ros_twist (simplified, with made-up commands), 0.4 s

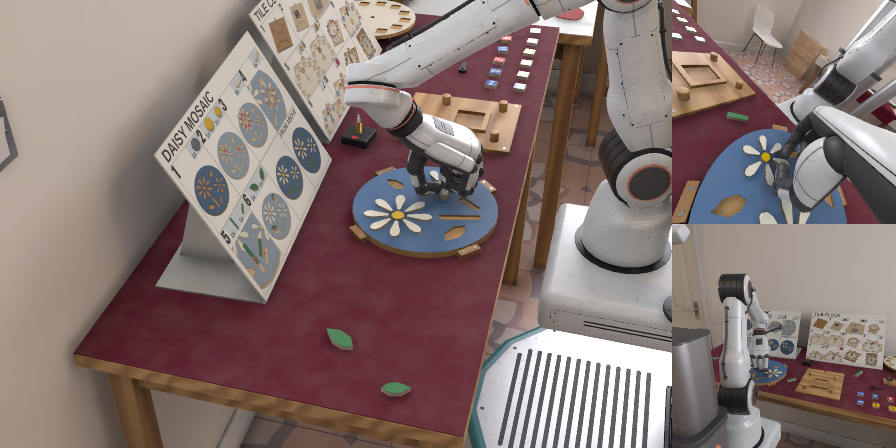R 382 55 18, 1 -8 -100, -93 -37 2, 0, tips 24 49 155, 26 79 158, 9 62 97, -14 58 87, -31 57 79. Base. Camera 140 1365 969, 26 -75 -61, -95 -31 -3

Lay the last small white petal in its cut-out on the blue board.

twist: {linear: {x: 0.000, y: 0.001, z: -0.011}, angular: {x: 0.00, y: 0.00, z: 0.00}}
gripper: {position: 0.000}
thumb: {thumb_x: 0.000, thumb_y: 0.000, thumb_z: 0.000}
index: {index_x: 0.000, index_y: 0.000, index_z: 0.000}
middle: {middle_x: 0.000, middle_y: 0.000, middle_z: 0.000}
ring: {ring_x: 0.000, ring_y: 0.000, ring_z: 0.000}
little: {little_x: 0.000, little_y: 0.000, little_z: 0.000}
cmd_vel: {linear: {x: 0.000, y: 0.000}, angular: {z: 0.000}}
